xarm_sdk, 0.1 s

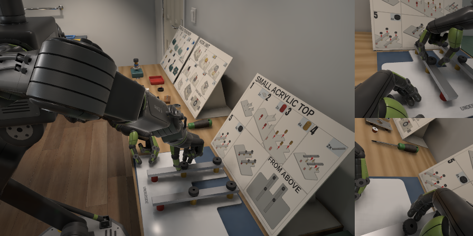R 435 -205 61, 1 0 -100, 72 70 1, 31, tips 15 24 124, 24 70 125, 7 71 126, -10 41 66, -22 39 59. L 330 -122 28, 0 -71 -71, -100 1 0, 20, tips 15 -29 124, 24 -64 125, 7 -64 125, -10 -40 67, -21 -39 60. Base. Camera 278 -810 544, 20 86 -47, 97 -22 0
right.set_servo_cartesian([435.0, -204.6, 60.9, 179.4, 0.3, 134.1])
right.set_gripper_position(278)
right.move_thumb(15.5, 23.8, 124.0)
right.move_index(24.1, 69.7, 124.8)
right.move_middle(6.9, 70.8, 125.8)
right.move_ring(-9.9, 40.7, 65.6)
right.move_little(-21.5, 39.3, 59.1)
left.set_servo_cartesian([329.6, -121.6, 27.9, -179.6, -45.2, -90.8])
left.set_gripper_position(178)
left.move_thumb(15.2, -29.2, 124.2)
left.move_index(23.7, -64.2, 125.4)
left.move_middle(6.6, -64.4, 125.5)
left.move_ring(-9.7, -40.0, 66.5)
left.move_little(-20.7, -38.9, 59.7)
base.move(0.0, 0.0, 0.0)

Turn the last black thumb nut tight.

right.set_servo_cartesian([435.4, -205.6, 60.9, 179.8, 0.5, 142.6])
right.set_gripper_position(276)
right.move_thumb(15.4, 23.9, 124.0)
right.move_index(24.1, 69.8, 124.8)
right.move_middle(6.9, 70.9, 125.7)
right.move_ring(-9.9, 40.6, 65.0)
right.move_little(-20.9, 39.5, 58.7)
left.set_servo_cartesian([329.3, -120.7, 22.4, -180.6, -44.7, -90.1])
left.set_gripper_position(193)
left.move_thumb(15.2, -29.1, 123.8)
left.move_index(23.8, -63.8, 125.1)
left.move_middle(5.7, -68.1, 127.4)
left.move_ring(-9.9, -40.1, 65.9)
left.move_little(-21.2, -39.0, 59.8)
base.move(0.0, -0.1, 0.0)
